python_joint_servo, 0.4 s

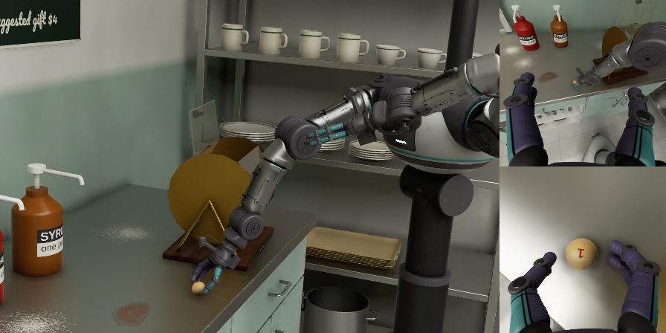R joints 74 0 -5 52 -5 13 101, 453 -207 24, 58 -3 -81, -5 -100 1, 50, tips 0 -31 97, 8 30 97, -8 30 97. L joints 145 45 38 137 -11 8 37, 308 30 409, 43 -80 -43, -88 -48 0, 83, tips 0 50 96, 8 -49 97, -8 -49 97. Torso joints 575. Camera 1063 1240 685, -43 -87 -24, -90 43 6
right.servo_j([1.299, 0.006, -0.079, 0.903, -0.094, 0.224, 1.756])
right.gripper.move(0.050)
right.move_thumb(0.000, -0.031, 0.097)
right.move_index(0.008, 0.030, 0.097)
right.move_middle(-0.008, 0.030, 0.097)
left.servo_j([2.536, 0.777, 0.655, 2.394, -0.194, 0.137, 0.641])
left.gripper.move(0.083)
left.move_thumb(0.000, 0.050, 0.096)
left.move_index(0.008, -0.049, 0.097)
left.move_middle(-0.008, -0.049, 0.097)
torso.move(0.575)

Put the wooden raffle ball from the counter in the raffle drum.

right.servo_j([1.260, 0.010, -0.072, 0.830, -0.097, 0.192, 1.755])
right.gripper.move(0.040)
right.move_thumb(0.000, -0.028, 0.097)
right.move_index(0.008, 0.022, 0.097)
right.move_middle(-0.008, 0.022, 0.097)
